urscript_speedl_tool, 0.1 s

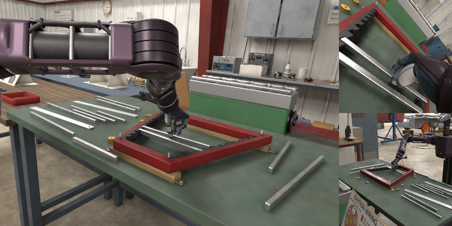R 32 279 743, 1 100 0, 62 0 79, 7, tips 12 28 104, 20 48 105, 5 48 105, -8 35 48, -18 34 43. Base. Camera 335, 2 27 96, 100 -7 0

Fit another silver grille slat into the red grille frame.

speedl(in_tool([0.000, 0.000, 0.000, 0.00, 0.00, 0.00]), a=5)
rq_move(255)
set_thumb([0.000, 0.000, 0.000])
set_index([0.000, 0.000, 0.000])
set_middle([0.000, 0.000, 0.000])
set_ring([0.000, 0.000, 0.000])
set_little([0.000, 0.000, 0.000])
set_base([0.000, 0.000, 0.00])
